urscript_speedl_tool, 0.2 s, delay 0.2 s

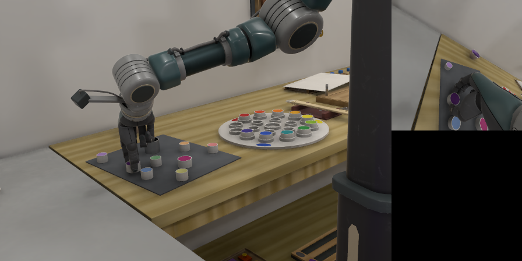R -161 344 871, -1 100 0, -25 0 97, 26, tips 15 27 124, 23 68 125, 6 68 125, -10 40 66, -21 39 59. Base. Camera 372, -2 31 95, 100 7 0

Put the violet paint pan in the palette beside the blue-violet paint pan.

speedl(in_tool([-0.115, 0.055, -0.095, 0.00, 0.00, 0.15]), a=5)
rq_move(232)
set_thumb([0.000, 0.000, 0.000])
set_index([0.002, -0.007, -0.001])
set_middle([0.000, 0.000, 0.000])
set_ring([0.000, 0.000, -0.012])
set_little([0.000, 0.005, -0.006])
set_base([0.000, 0.000, 0.00])
